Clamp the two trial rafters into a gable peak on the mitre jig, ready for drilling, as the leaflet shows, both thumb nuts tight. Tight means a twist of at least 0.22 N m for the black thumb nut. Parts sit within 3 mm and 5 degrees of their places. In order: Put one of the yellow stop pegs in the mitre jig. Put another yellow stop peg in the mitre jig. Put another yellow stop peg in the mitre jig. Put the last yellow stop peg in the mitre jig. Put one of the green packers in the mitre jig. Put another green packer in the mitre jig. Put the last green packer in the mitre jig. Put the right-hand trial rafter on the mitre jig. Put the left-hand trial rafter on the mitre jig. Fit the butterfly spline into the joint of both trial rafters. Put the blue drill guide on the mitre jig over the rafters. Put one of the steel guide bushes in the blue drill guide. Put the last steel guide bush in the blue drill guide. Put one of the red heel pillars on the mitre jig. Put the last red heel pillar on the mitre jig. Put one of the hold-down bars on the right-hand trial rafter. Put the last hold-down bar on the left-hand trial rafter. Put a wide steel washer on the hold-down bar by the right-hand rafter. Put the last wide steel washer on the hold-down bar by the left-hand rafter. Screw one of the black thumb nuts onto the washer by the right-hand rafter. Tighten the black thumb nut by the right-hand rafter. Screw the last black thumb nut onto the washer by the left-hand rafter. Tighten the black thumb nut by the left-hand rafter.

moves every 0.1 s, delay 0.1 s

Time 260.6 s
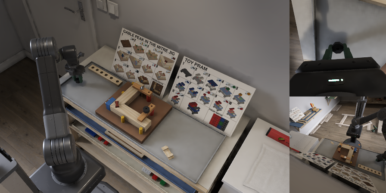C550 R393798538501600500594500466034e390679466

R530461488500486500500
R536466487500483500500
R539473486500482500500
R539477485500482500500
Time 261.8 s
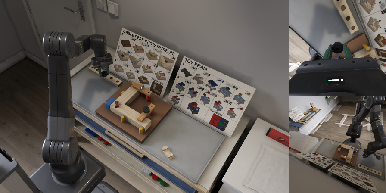C550 R442771521500600500589500545034e416661448

R539492486500482499500
R539492486500481499500
R540494486500481500500
R540495486500481500500
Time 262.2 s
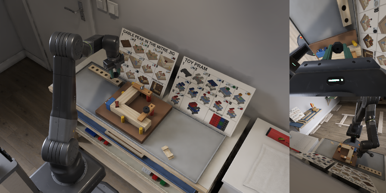C550 R459768515500600501573500568034e423660445

R539496485500481499500
R539497485500482499500
R539499485500482499500
R539501486500481500500
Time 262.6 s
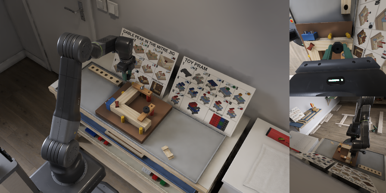C550 R476768509500600500552500586034e431660443

R537504487500482500500
R534507487500484499500
R526510490500488499500
R516511494500492500500
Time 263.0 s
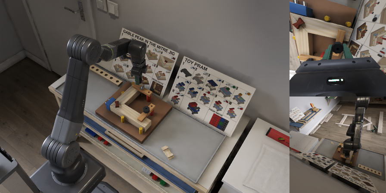C550 R491771504500600500530500595034e439663443

R506508497
hold
R499499499500500499500
hold
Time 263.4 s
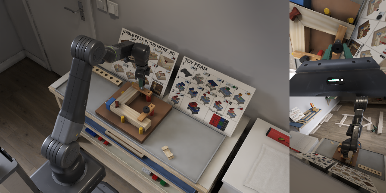C550 R493773503500600500527500596034e441664444

hold
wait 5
R499504500
R500508501500499501500
R500510501
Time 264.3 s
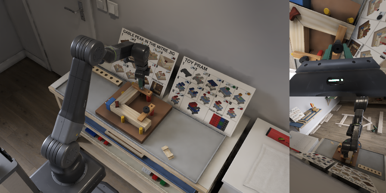C550 R493775504500600500526500597034e441665445

R500509500
R499508499
R499507499
R499504499
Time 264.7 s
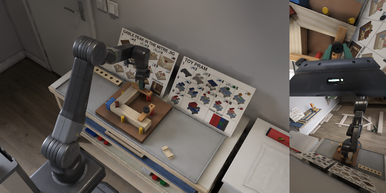C550 R493779504500600500526500597034e442667447

hold
hold
R499501499500522500500
R499501499500544500500
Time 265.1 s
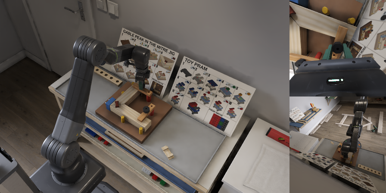C550 R493779504500600500538500593034e442667447

R499501499500552500500
R499501499500553500500
R499501499500553500500
R499501499500553500500
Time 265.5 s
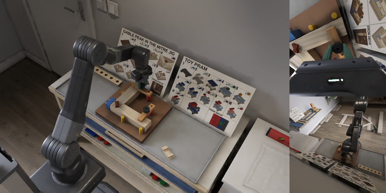C550 R493779504500600500592500539034e442667447

R499501499500553501500
R499501499500553501500
R499501499500553500500
R499501499500553501500
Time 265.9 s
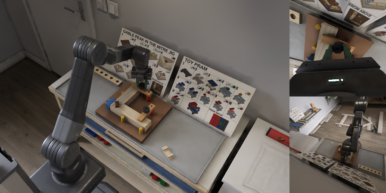C550 R493779504500600500593500463034e442667447

R499501499500553501500
R499501499500553501500
R499501499500553501500
R498501499500553501500
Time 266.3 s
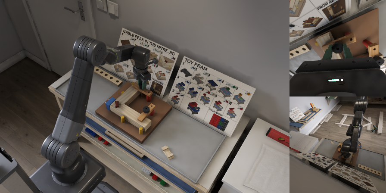C550 R493779504500600500539500408034e442667447

R498501499501553501500
R498500499501553501500
R498500499501553501500
R498500499501553501500
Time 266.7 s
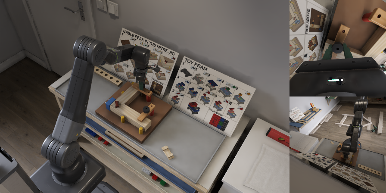C550 R493779504500600500462500407034e442667447

R499500500501553501500
R499500500501553500500
R499500500501553500500
R499500500501552501500
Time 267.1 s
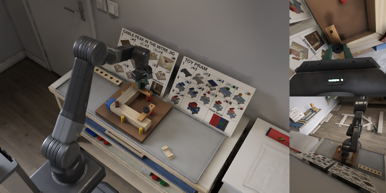C550 R493779504500600500408500462034e442667447

R499500500501552500500
R499500500501549500500
R499500500501531500500
R499500500501511500500
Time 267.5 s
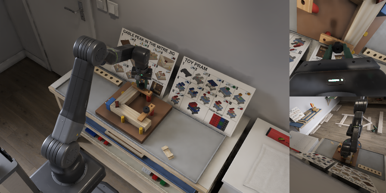C550 R493779504500600500403500526034e442667447

hold
hold
R499500500501500500512
hold
hold
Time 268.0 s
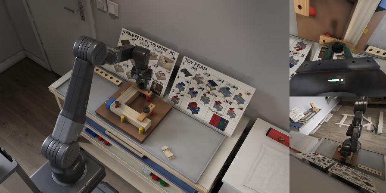C550 R493779504500600500404500527045e442667447

hold
R500499499500488500500
R500499499500467500500
R500499499500453500500
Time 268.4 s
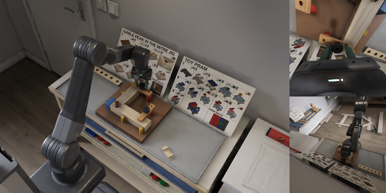C550 R493779504500600500400500495046e442667447

R499499499501449500500
R499499499501448500500
R500499499500448500500
R500499499500448499500
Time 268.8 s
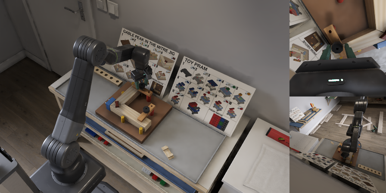C550 R492779504499600500425500433046e442667447

R500500499500448499500
R499499499500448500500
R500499500500448500500
R500499499500448500500
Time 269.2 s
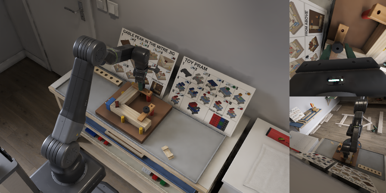C550 R493779504500600500494500400046e442667447

R500500499500448500500
R499500499500448500500
R499499499500448500500
R499499499500448500500
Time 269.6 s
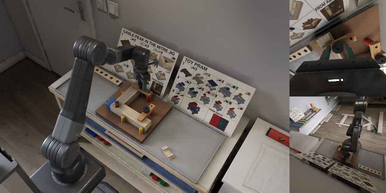C550 R492779504500600500567500425046e442667447

R500499499500448500500
R500499499500448500500
R500499499501448500500
R500500499501448500500
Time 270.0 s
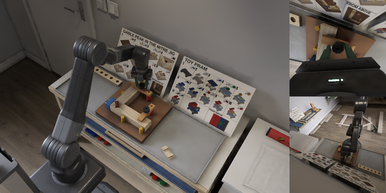C550 R493779504499600500600501494046e442667447

R500499499500448499500
R499499500500448499500
R499499500500447500500
R500500499500448500500
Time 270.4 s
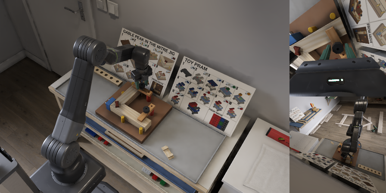C550 R493779504499600500567500574046e442667447

R500500499501448500500
R499499499501448500500
R499499499500448499500
R500499499500448499500
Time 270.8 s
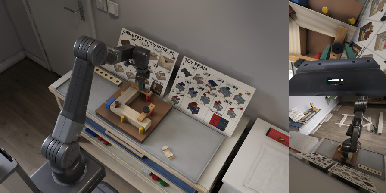C550 R493779504500600500505500600046e442667447

R500499499500448500500
R500499499500460500500
R499499499501480500500
hold
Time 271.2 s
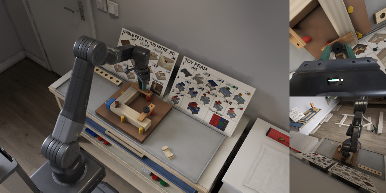C550 R492779504500600500451500587046e442667447

R500499499500500500500
R500500499500501500480
hold
hold
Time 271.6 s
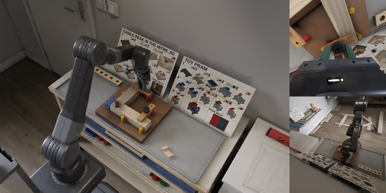C550 R493779504499600501451499587046e442667447

hold
hold
hold
R500499500500511500500
R500499500500532500500
